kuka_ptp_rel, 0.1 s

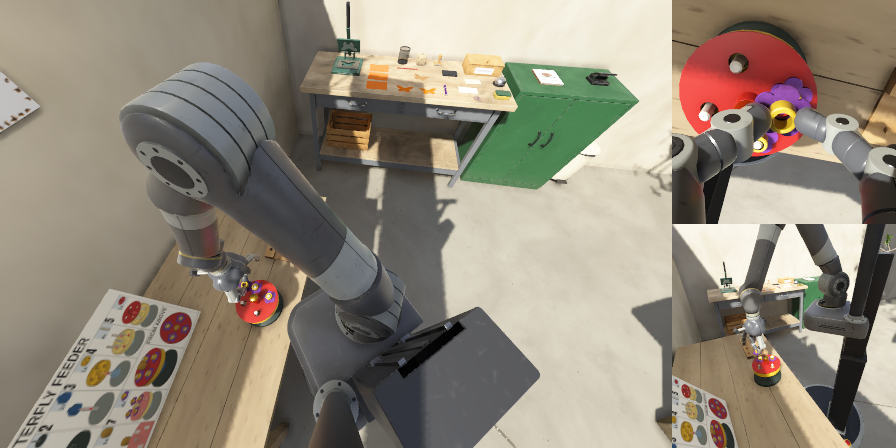R joints -37 26 5 129 -17 28 73, 367 269 185, 3 -1 -100, 87 -50 3, 16, tips 0 -21 175, 30 95 176, 0 18 177, -30 94 176. Torso joints 868. Base. Camera -2 121 943, 46 -28 -84, -52 -85 0

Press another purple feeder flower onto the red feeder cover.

PTP_REL {A1 -0.78, A2 0.45, A3 0.80, A4 -0.31, A5 -0.62, A6 -0.08, A7 -0.77}
GRIP(1.0)
